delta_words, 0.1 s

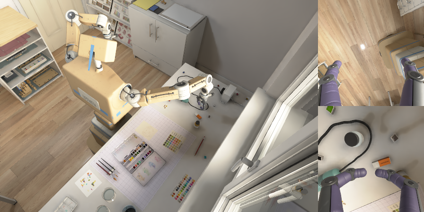R 346 1321 867, 0 100 0, 31 0 -95, 16, tips 0 -17 130, 0 16 131. L -380 1215 1352, 0 100 0, 55 0 -84, 126, tips 0 75 146, 0 -74 147. Base. Camera 1406, 2 84 55, 100 -2 0

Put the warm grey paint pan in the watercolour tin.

R right 3 down 2 near 2 tipaway 1 ccw 1 open 1t500500501i500500500 L right 0 tipaway 0 B500500500
